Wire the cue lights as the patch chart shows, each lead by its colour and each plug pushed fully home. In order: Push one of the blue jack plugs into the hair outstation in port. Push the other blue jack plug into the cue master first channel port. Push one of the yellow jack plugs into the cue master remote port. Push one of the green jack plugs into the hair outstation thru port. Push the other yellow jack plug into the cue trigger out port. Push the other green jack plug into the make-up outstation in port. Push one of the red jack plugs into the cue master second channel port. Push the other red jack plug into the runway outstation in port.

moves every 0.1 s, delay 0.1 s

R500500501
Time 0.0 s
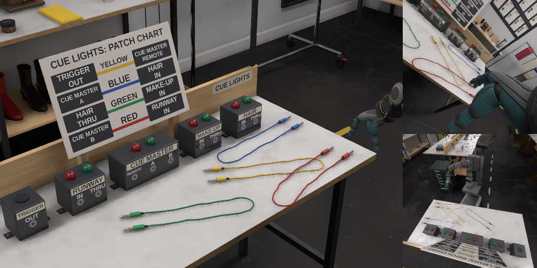C531 R616734620500600500451500587081t513490603i518589604m503590605e643704524

R500499501
R500495501e500495500
R500490500e500489500
R500483500e500483500
R500478501e500479500
R500473501e500476501
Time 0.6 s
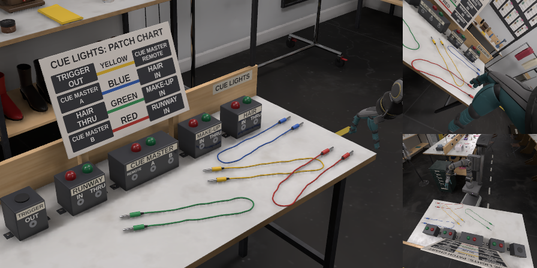C531 R616730620500600500451500587081t513490603i518589604m503590605e643699524

R500470501e500474501
R500469501e500474501
R500472501e500474501
R500474500e500474500
R500474500e500474500
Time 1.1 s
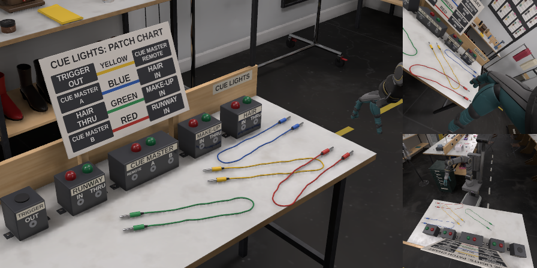C531 R615718620500600500451500587081t513490603i518589604m503590605e643688524

R500475500e500474499
R500474501e500474500
R500474501e500474500
R500474501e500474500
R500474501e500474500
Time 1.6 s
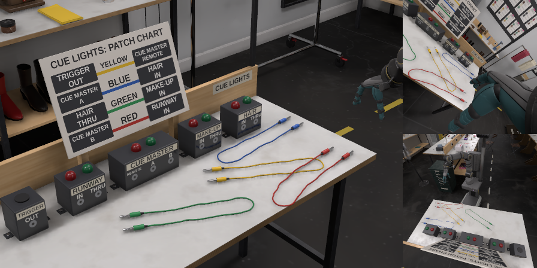C531 R615705620500600500451500587081t513490603i518589604m503590605e643677524

R500475501e500474500
R501474501e500474500
R500474500e500474500
R500473500e500474500
R500474501e500474500
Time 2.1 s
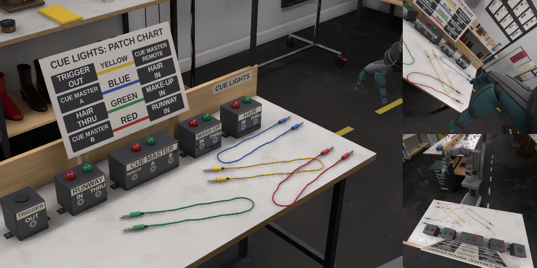C531 R616695620500600500451500587081t513490603i518589604m503590605e643665524

R500475501e500474500
R500475501e500474500
R500474501e500474500
R500474501e500474500
R500475501e500474500
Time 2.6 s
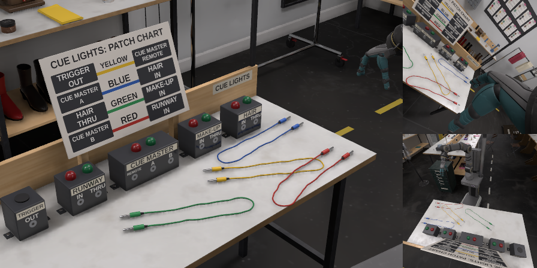C531 R616684620500600500451500587081t513490603i518589604m503590605e643654524

R500477501e500474499
R500481500e500474498
R501486500e500480498
R501492501
hold
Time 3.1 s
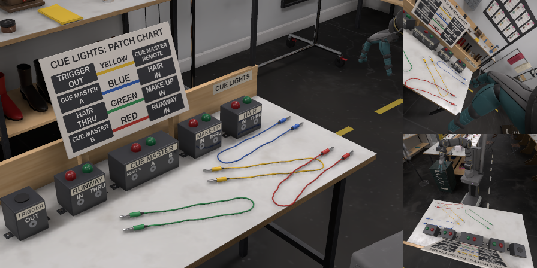C531 R616675620500600500451500587081t513490603i518589604m503590605e643645523

hold
hold
hold
B504500501
B511500503
R499500502 B521500505
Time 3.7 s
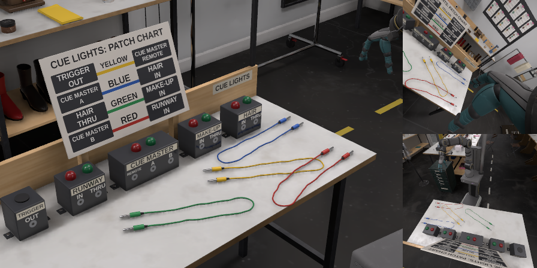C531 R615675621500600500450500587081t513490603i518589604m503590605e642645525

B530500507
B539500509
B547501511
B554501513
B560501514
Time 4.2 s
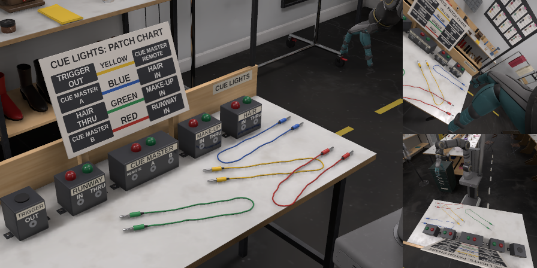C531 R601675637500600500448500585081t513490603i518589604m503590605e630645544

B564501515
B568501516
B570501516
B571501516
B570501517
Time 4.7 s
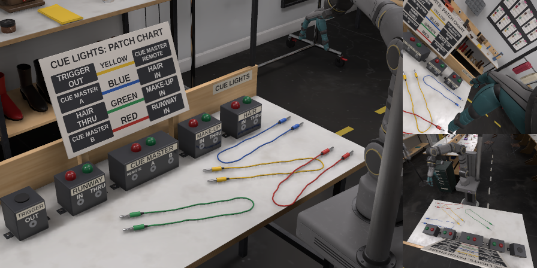C531 R576675664500600500443500582081t513490603i518589604m503590605e609645573

B568501516
B565500515
B560500514
B554501513
B547501511
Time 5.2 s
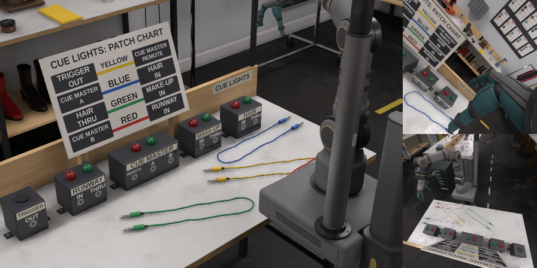C531 R547675691500600500438500578081t513490603i518589604m503590605e589645600

R500499499 B540500510
B531500508
B522500505
B512500502
hold
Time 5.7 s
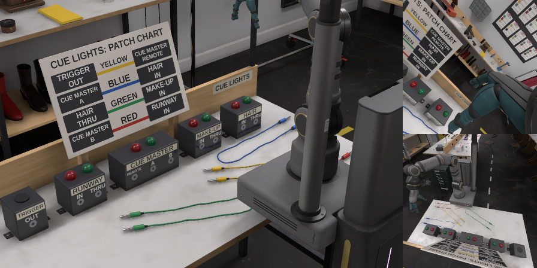C531 R535675701500600500436500577081t513490603i518589604m503590605e579645611

hold
hold
hold
hold
hold
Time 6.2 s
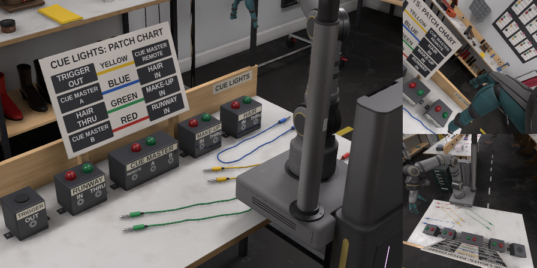C531 R535675701500600500436500577081t513490603i518589604m503590605e579645611

R499501503501500501500
R497502507503500502500
R496505512506500503500
R494507518509501504500
R494509523512502505500
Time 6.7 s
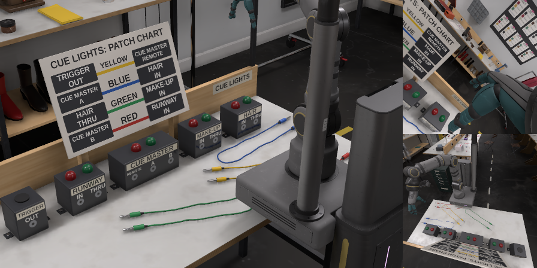C531 R533676705497600506436493577081t513490603i518589604m503590605e579645611

R494510528514503506500
R497511532517505507500e495500500
R501513536519507507500e494500500
R509514539522510506500e495500500
R517515539523514504500e496500501
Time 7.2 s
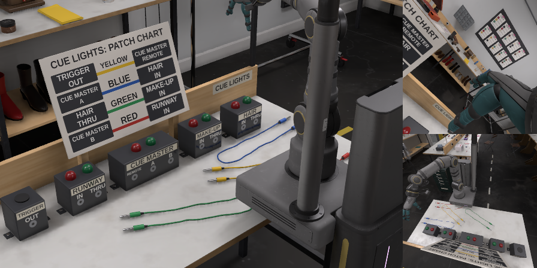C531 R532681720489594531444468577081t513490603i518589604m503590605e577645612

R527517538525518502500e497500501
R534520535525521499500e496500505
R534528532523522494500
R526540527517522488500
R516556521508523484500
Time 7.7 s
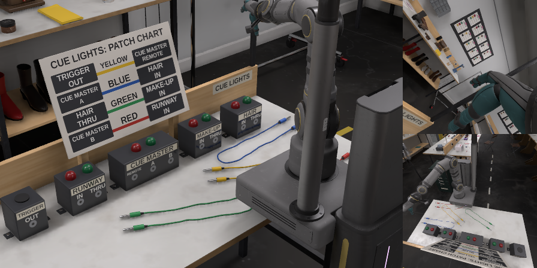C531 R545691735506578562464444574081t513490603i518589604m503590605e575645616

R514568514497528489500e497510548
R524572510488541506500e500516556
R543570509487559532500e507522560
R558566505493575551500e513527560
R564564496499586557500e519531556
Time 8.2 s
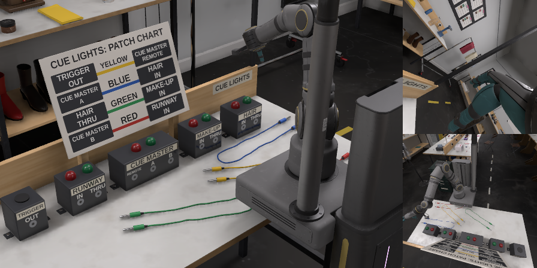C531 R559720740523589539531455584081t513490603i518589604m503590605e577652639

R560561484502589552500e522533550
R551558471500587542500e524534543
R538552462497582532500e524534536
R527544457493574523500e524534530
R517534457490565516500e522532524
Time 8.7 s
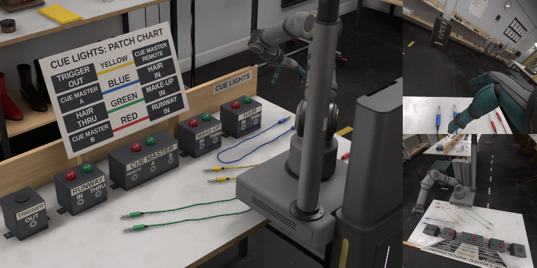C531 R579744727503597523599501485081t513490603i518589604m503590605e587666657

R510525461489555511500e520528519
R505517468489544507500e517524514
R502511475490533505500e513519510
R500506483492522503500e509514507
R500503491495512502500
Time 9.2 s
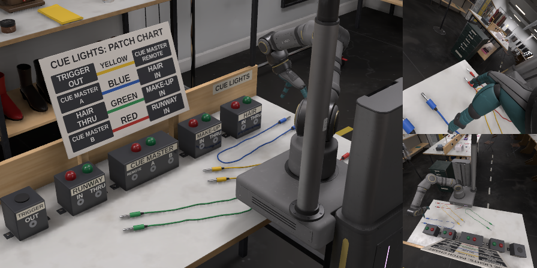C531 R581752713501600507570504429081t513490603i518589604m503590605e594675662

hold
hold
hold
R500505503t500502501i500498501m500497500
R499511505t500508501i500492501m500492500
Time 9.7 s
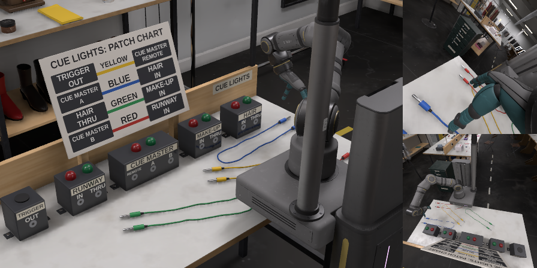C531 R581753712500600505567504426081t513490603i518589604m503589605e594676663

R499516507t500511501i500489501m500488500
R499517508t500513500i500488500m500488500
R499518508t500512500i500489500m500488500
R499518508t500512500i500489500m500488500
R499518509t500514500i500489500m500488500
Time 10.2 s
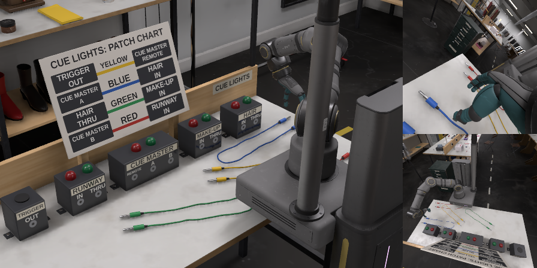C531 R581760716500600505567503426050t513508605i518570606m504571605e593682667

R499518509t500512500i500489500m500488500
R499518508t500505500i500497500m500499500
R499518508t501516497i500490498m500495499
R500517508t500502500i500497500m500497500
R499516507t500508498i500493499m500495499
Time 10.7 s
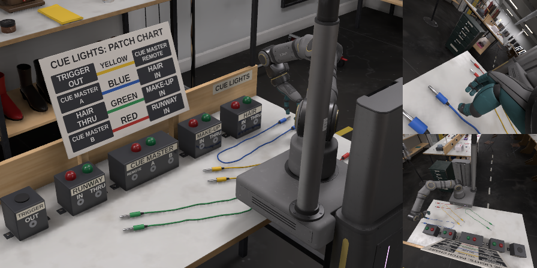C531 R581768719500600504567503426021t513525604i518557605m504560605e591689670

R500512505t499495501i500501501m500499500
R500508504
R500504502t500495501
R499502501
hold
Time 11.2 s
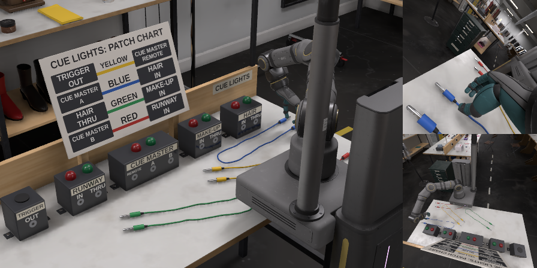C531 R581772721500600505567503426025t513520604i518558606m504559605e590692671

hold
hold
R503507503500501500500
R506514505
R508521506
R508523505
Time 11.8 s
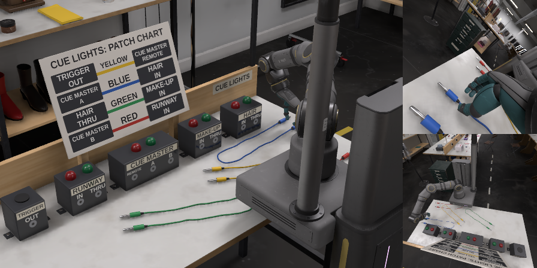C531 R582776722500600505567503425026t513520604i518558606m504559605e589695672

R506522504
R503518502
R500512501
hold
Rt500503500i500496500m500498500
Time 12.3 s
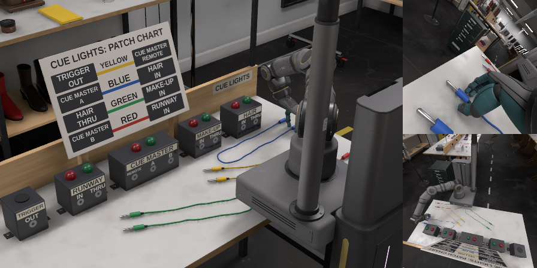C531 R584782723500600505566503425026t513520604i518558605m504559605e588700673

Rt500505500i500495500m500496500
Rt500505500i500494500
Rt500505500i500493499m500496500
Rt500504500i500493499m500496500
Rt500504500i500492499m500496500
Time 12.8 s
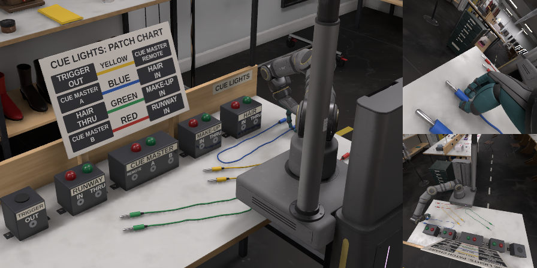C531 R584782723501600505566503425015t513526604i518554606m504553605e588700673

Rt500504500m500496500
Rt500504500i500494500m500496500
Rt500499500i500498499m500496500
Rt500502499i500496499m499500500
Rt500509497i500492497m500499499
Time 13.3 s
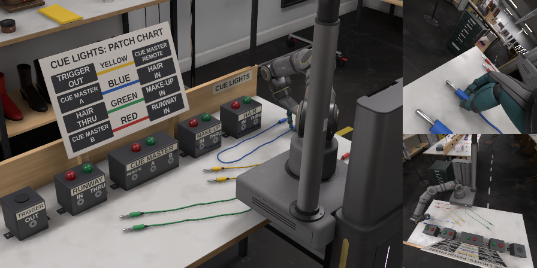C531 R584782723501600505566503425011t513528605i518552606m503549605e588700673

Rt501515495i499488496m500498498
Rt501517494i499486495m501495498
hold
Rt502515495
hold
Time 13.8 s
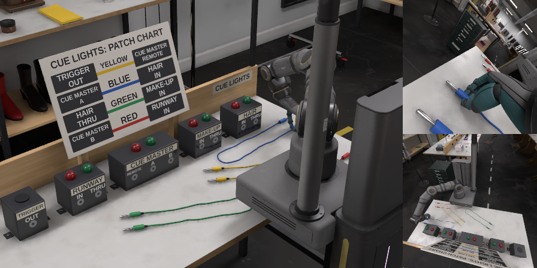C531 R584782723501600505566503425007t513531604i518552606m504550605e588700673

hold
R501495498
R503485495
R506471489500498500500
R506461484500495500500
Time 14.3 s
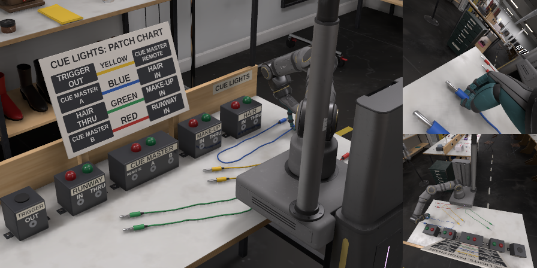C531 R585778721500600505567503426007t513530604i518551606m504549605e591695672

R501464480500488500500
R496472478500482500500
R490482478500478500500
R488490479500477499500
R485496481500477499500
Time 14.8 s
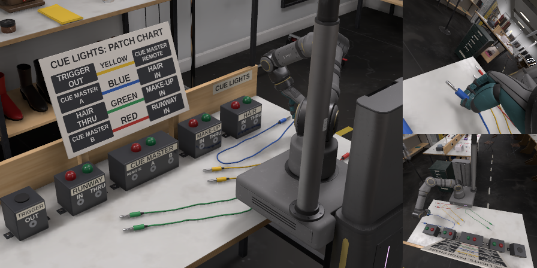C531 R583767712499600506583504445007t513530604i518551606m504549605e594679665

R485499482499477500500
R484500482499477500500
R484501482499477500500e500487491
R484501482500477500500
R484501483500476500500
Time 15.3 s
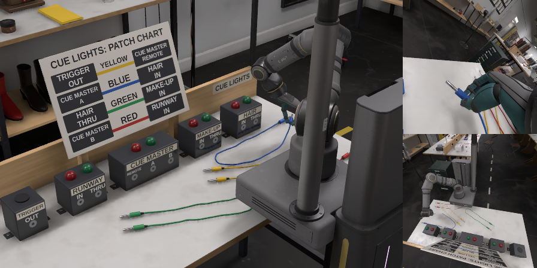C531 R576767705498600505597503477007t513530604i518551606m504549605e594672660

R484501483500476500500
R484501483500476500500t503515494i499488496m500495497
R484501483500477500500
R484502483499477501500
R484501483499477500500
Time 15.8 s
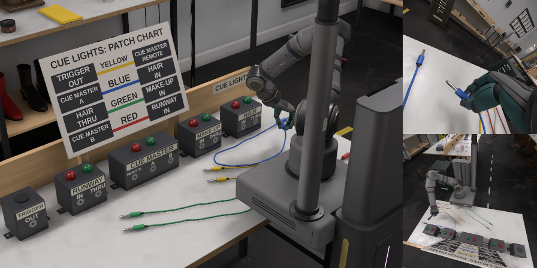C531 R569767697496600504599503513007t513530604i518551606m504549604e592666656

R484501483500477500500
R483502483500476500500e498492492
R483503484500477501500e498494494
R481506488500478501500e497498499
R479508493500479500500e494502504
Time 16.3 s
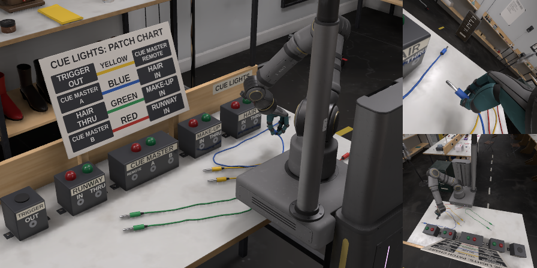C531 R562769690495600502589503546007t513530604i517551606m504549604e590663653

R480511499500484500500
R483511504500490500500
R489509506500495500500
R492506506
R496504504
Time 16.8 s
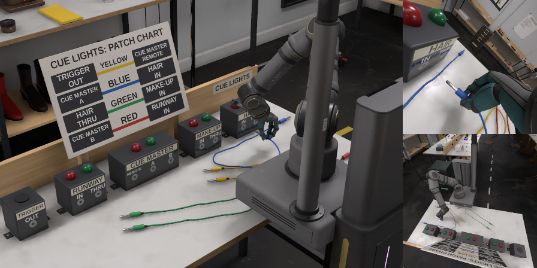C531 R555773691495600501580503560007t513530604i517551606m504549604e587667657

R498502503
hold
hold
hold
R495501506501499501500
R489502513502497502500
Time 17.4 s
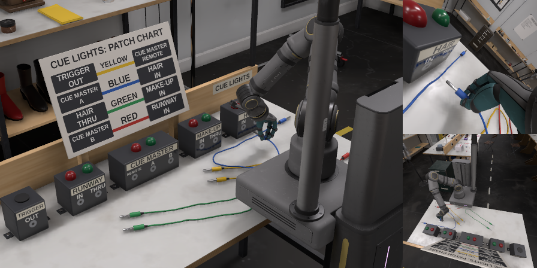C531 R554773692495600502580503560007t513530604i517551606m504549604e587667658

R485502518502497502500t501515494m500496498
R484501520
R486500518501499501500
R487500515
R489500513
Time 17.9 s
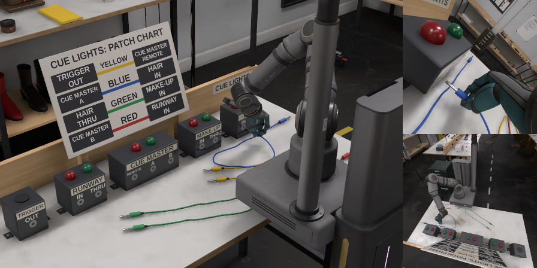C531 R548774699493600504578504562007t513530604i517551606m504549604e584671661

R490500511
R491500511
R492500510
R494500507
hold
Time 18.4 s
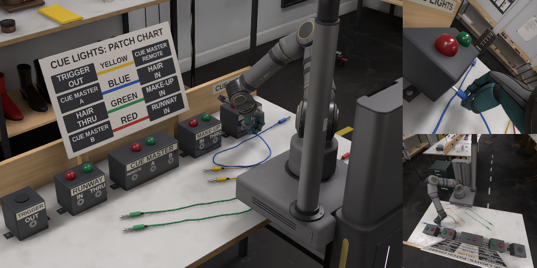C531 R545774703492600504578504562007t512530604i517551606m503549604e582673663

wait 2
R499499502t502512496i500491497m500496499
R500498500t501504499i500497499m500499500e503501500
R507499494499499498500t500499500i500501500m500501500
R512501488497498497500t501502500i500496499
R510502488t501509497i500492497m500498499
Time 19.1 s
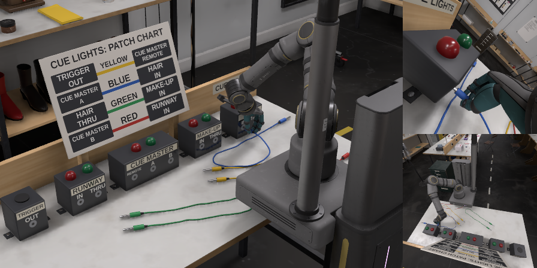C531 R546774702494600502578503563010t512529604i518552606m503550605e583673663

R503502492t502515495i500488496m500496499
R499502497i500492497
Rt501509497i499494498
Rt500503499i499497499m501500500
Rt500505498i499495499m500499500
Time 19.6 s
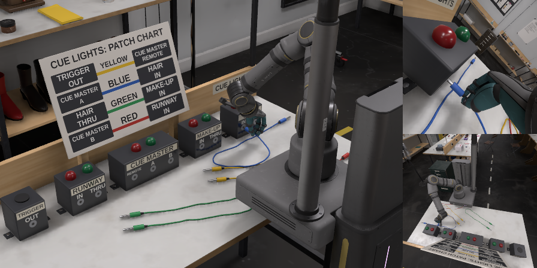C531 R547775700495600501577503563002t514533603i517548605m504548604e583672663

R498500503t500507497i500494498
R495500506t500509497i500493498m500498499
R493500508t500507498i500494498
R491500510t501509497i499493497
R490500512t503510496i499491497m500497499
R488500514t504512496
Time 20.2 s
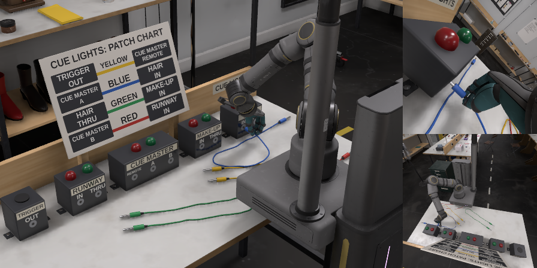C531 R546775702496600500578503563002t510534603i516548605m503548604e582674664

R487500514t504512495i501490496
R486500515i501489496m501496499
R486500514t506513495
Rm500496498
Rt508512496
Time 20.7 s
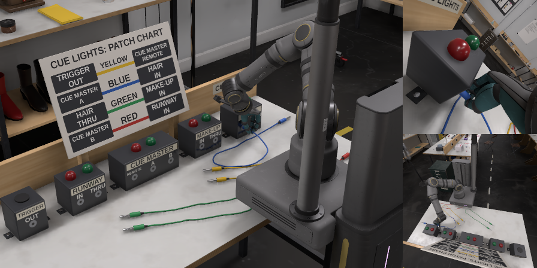C531 R542775705495600501578503563001t506535602i518550606m503547604e580676665

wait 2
R499499502
R500500501
R501500501t507507498i499492497m501500499
Rt506497501i500500499m500505501
Rt506490502i500506500m500508501
